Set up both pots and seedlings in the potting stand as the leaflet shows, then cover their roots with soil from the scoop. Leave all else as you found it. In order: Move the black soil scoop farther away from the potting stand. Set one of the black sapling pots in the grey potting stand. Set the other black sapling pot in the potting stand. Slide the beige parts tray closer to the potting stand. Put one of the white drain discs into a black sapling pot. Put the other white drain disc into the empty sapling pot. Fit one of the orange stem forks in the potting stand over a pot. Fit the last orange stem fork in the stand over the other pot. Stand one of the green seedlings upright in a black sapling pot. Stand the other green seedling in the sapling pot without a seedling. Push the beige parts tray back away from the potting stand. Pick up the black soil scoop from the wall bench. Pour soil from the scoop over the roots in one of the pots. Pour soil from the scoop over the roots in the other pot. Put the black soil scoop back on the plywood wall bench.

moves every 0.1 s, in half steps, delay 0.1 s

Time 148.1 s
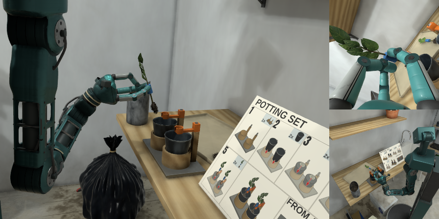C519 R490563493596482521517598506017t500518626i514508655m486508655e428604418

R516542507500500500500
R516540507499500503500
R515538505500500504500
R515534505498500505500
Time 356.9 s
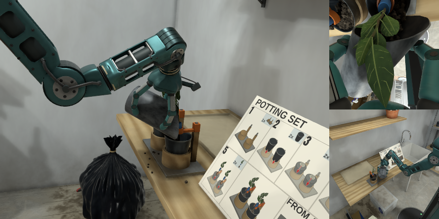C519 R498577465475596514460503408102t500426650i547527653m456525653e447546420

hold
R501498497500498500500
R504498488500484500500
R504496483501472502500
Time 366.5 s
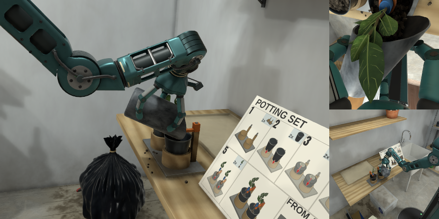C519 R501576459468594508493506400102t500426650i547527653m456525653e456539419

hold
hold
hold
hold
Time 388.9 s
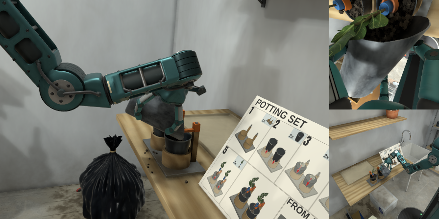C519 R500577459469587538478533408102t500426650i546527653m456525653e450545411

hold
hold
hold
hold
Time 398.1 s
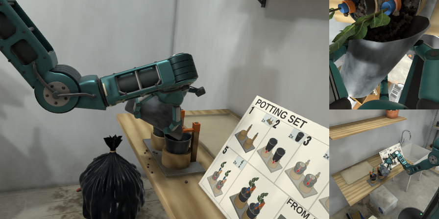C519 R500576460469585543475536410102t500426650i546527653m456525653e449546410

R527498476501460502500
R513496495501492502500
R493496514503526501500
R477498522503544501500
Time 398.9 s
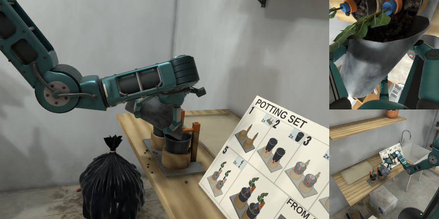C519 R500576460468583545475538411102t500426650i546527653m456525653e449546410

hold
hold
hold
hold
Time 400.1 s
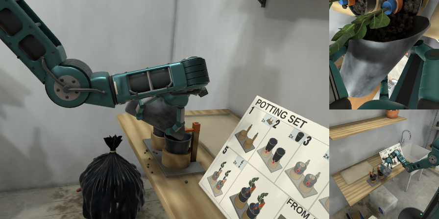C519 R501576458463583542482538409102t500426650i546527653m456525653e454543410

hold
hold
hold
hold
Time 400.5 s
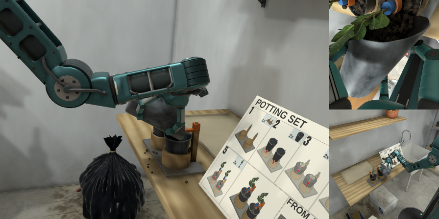C519 R501576458463583542482538409102t500426650i546527653m456525653e454543410

hold
hold
hold
hold
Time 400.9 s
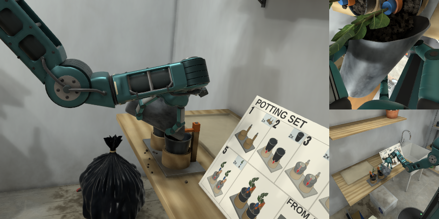C519 R501576458463583542482538409102t500426650i546527653m456525653e454543410

hold
hold
hold
hold
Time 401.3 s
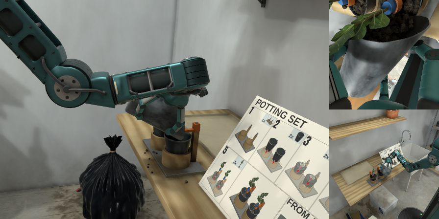C519 R501576458463583542482538409102t500426650i546527653m456525653e454543410

hold
hold
hold
hold
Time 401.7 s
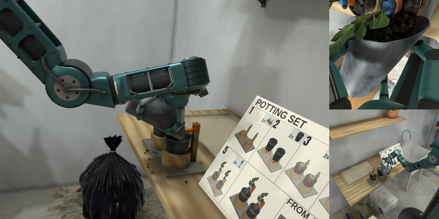C519 R501576458463583542482538409102t500426650i546527653m456525653e454543410

hold
hold
hold
hold
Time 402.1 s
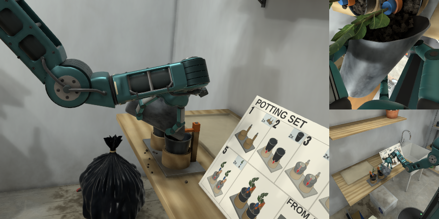C519 R501576458463583542482538409102t500426650i546527653m456525653e454543410

hold
hold
hold
hold
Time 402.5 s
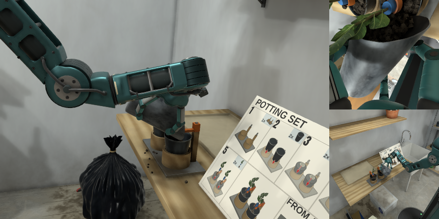C519 R501576458463583542482538409102t500426650i546527653m456525653e454543410

hold
hold
hold
hold
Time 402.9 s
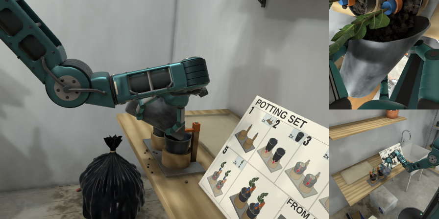C519 R501576458463583542482538409102t500426650i546527653m456525653e454543410

hold
hold
hold
hold
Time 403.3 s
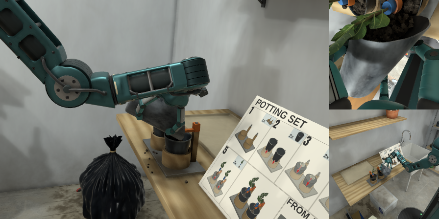C519 R501576458463583542482538409102t500426650i546527653m456525653e454543410

hold
hold
hold
hold
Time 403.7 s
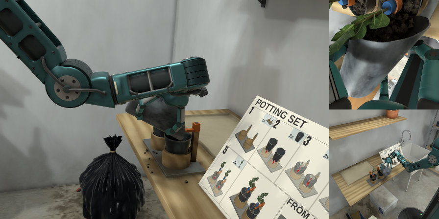C519 R501576458463583542482538409102t500426650i546527653m456525653e454543410

hold
hold
hold
hold
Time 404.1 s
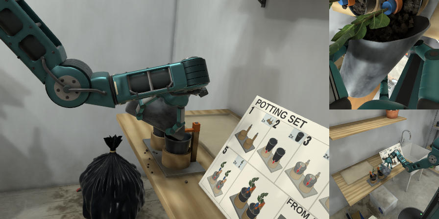C519 R501576458463583542482538409102t500426650i546527653m456525653e454543410

hold
hold
hold
hold
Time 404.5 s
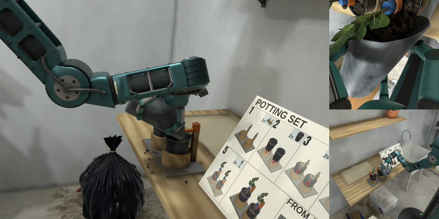C519 R501576458463583542482538409102t500426650i546527653m456525653e454543410

hold
hold
hold
hold
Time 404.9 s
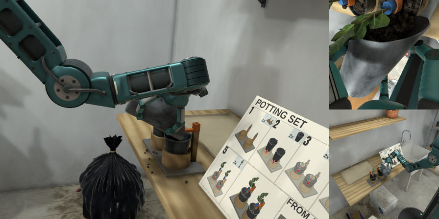C519 R501576458463583542482538409102t500426650i546527653m456525653e454543410

hold
hold
hold
hold
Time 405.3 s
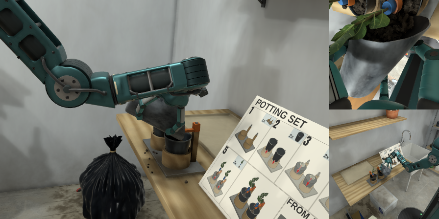C519 R501576458463583542482538409102t500426650i546527653m456525653e454543410

hold
hold
hold
hold
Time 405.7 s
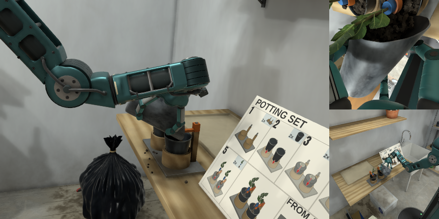C519 R501576458463583542482538409102t500426650i546527653m456525653e454543410

hold
Ri487493499m510493499
Ri487493499m510493499
Ri487493499m510493499
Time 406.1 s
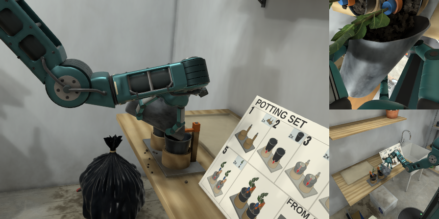C519 R501576458463583542482538409102t500426650i546527653m456525653e454543410

Rm510493498
hold
hold
hold
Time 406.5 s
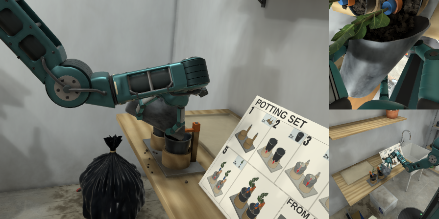C519 R501576458463583542482538409102t500426650i546527653m456525653e454543410

hold
hold
hold
hold
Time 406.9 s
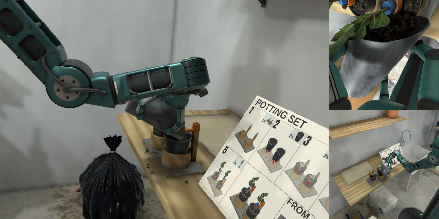C519 R501576458463583542482538409102t500426650i546527653m456525653e454543410

hold
hold
hold
hold
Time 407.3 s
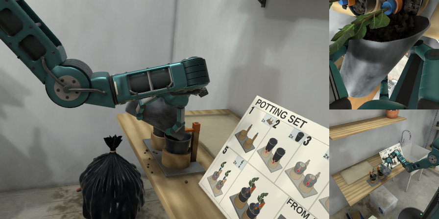C519 R501576458463583542482538409102t500426650i546527653m456525653e454543410

hold
Rm510493499
Rm510493499
Rm510493498
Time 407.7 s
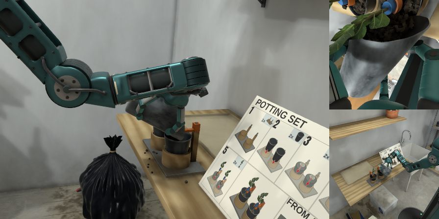C519 R501576458463583542482538409102t500426650i546527653m456525653e454543410

Rm510493498
hold
Rm510493499
Rm510493499
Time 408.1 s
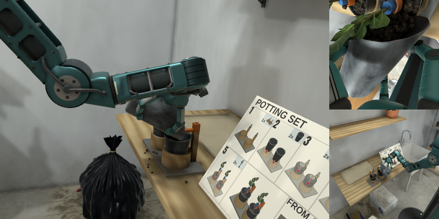C519 R501576458463583542482538409102t500426650i546527653m456525653e454543410

Rm510493499
Rm510493498
Rm510493498
Rm510493498
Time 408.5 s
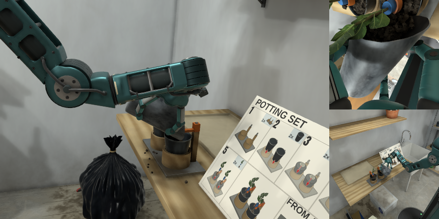C519 R501576458463583542482538409102t500426650i546527653m456525653e454543410

Rm510493499
Rm510493499
Rm509493499
Rm510493499
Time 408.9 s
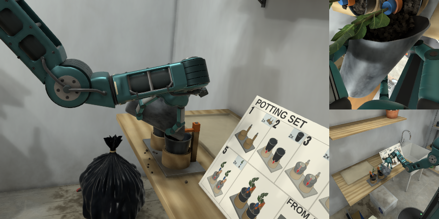C519 R501576458463583542482538409102t500426650i546527653m456525653e454543410

Rm510493498
Ri487493498m510493498
Rm510493498
Rm510493499
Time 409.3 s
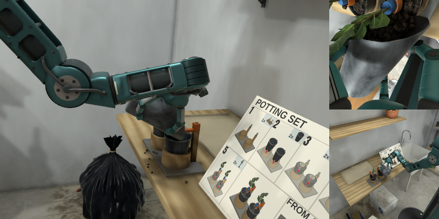C519 R501576458463583542482538409102t500426650i546527653m456525653e454543410

Rm509493499
Rm509493499
Rt500525502m509493499
Rm509493499
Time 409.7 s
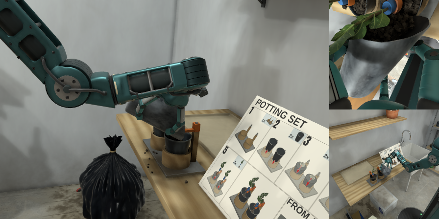C519 R501576458463583542482538409102t500426650i546527653m456526653e454543410

Rm509493499
Rm509493499
Rm509493499
Rm509493499
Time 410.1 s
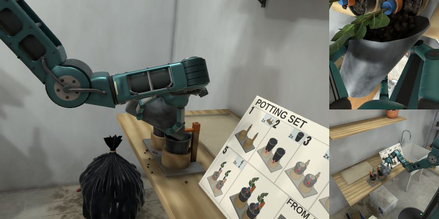C519 R501576458463583542482538409102t500426650i546527653m456526653e454543410

Rm509493499
Rm509493499
Rm509493499
Rm509493499
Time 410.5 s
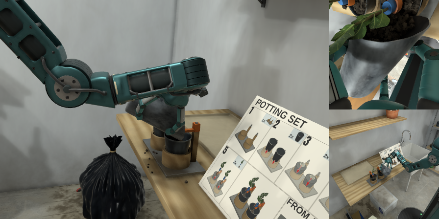C519 R501576458463583542482538409102t500426650i546527653m456526653e454543410

Rm509493499
Rm509493499
Rm509493499
Rm509493499
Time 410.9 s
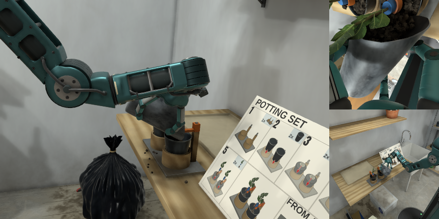C519 R501576458463583542482538409102t500426650i546527653m456526653e454543410

Rm509493499
Rm509493499
Rm509493499
Rm509493499
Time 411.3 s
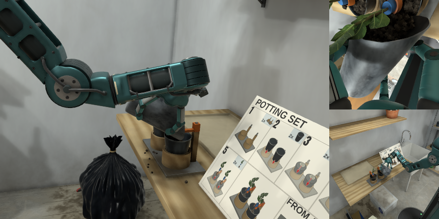C519 R501576458463583542482538409102t500426650i546527653m456526653e454543410

Rm509493499
Ri487493499m509493499
Ri487493499m509493499
Ri487493499m509493499
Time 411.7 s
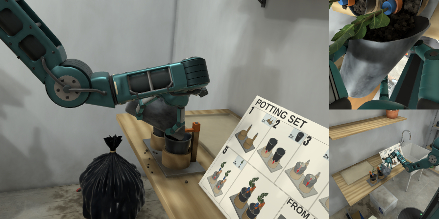C519 R501576458463583542482538409102t500426650i546527653m456526653e454543410

Rm510493499
Ri487493498m510493498
Ri487493498m510493498
Ri487493498m510493498
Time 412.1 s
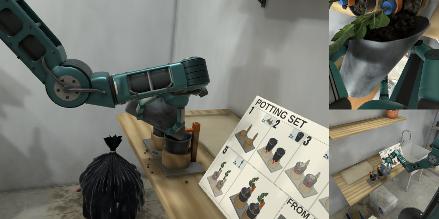C519 R501576458463583542482538409102t500426650i546527653m456525653e454543410

Rm509493499
Rm509493499
Rm509493499
Rm509493499
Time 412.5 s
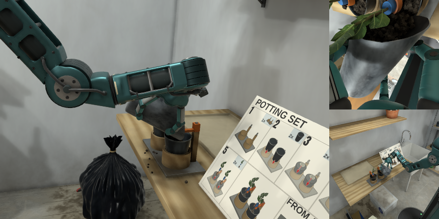C519 R501576458463583542482538409102t500426650i546527653m456525653e454543410

Ri487493499m509493499
Ri487493499m509493499
Rm509493499
Rm509493499
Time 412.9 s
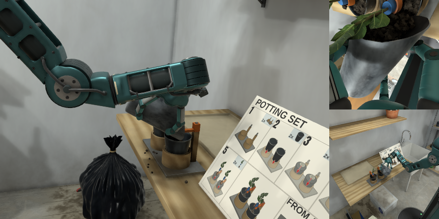C519 R501576458463583542482538409102t500426650i546527653m456526653e454543410

Ri487493498m510493498
Rt500526502i487493498m510492499
Ri487493498m510492499
Rm509493499
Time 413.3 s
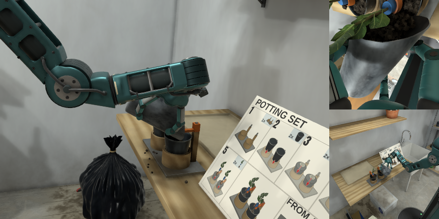C519 R501576458463583542482538409102t500426650i546527653m456525653e454543410

Rm509493499
Rm509493499
Rt500525502m509493499
Rm509493499
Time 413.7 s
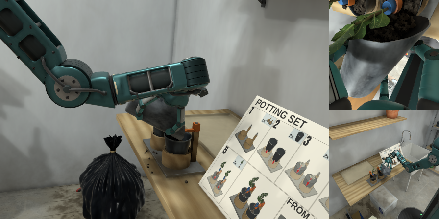C519 R501576458463583542482538409102t500426650i546527653m456526653e454543410

Rm509493499
Rm509493499
R505498496504494500500m509493499
R511500491509484501500m509493499
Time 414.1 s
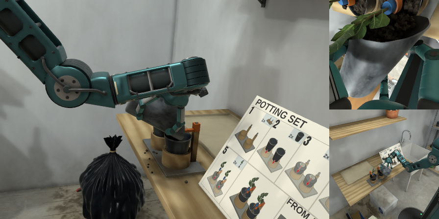C519 R501576458463583542482538409102t500426650i546527653m456525653e454543410

R510500494509494501500m509493499
R500500504509514501500m509493499
R488502513511528500500m509492499
R479500517511532500500m509492499
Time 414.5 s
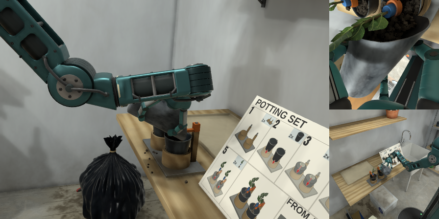C519 R502577458464580548481544412102t500426650i546527653m456526653e455542409

R478498509511520500500m509492499
R488500496511496500500m509492499
R503502486511480500500m509492499
R515502483511478500500m509492499
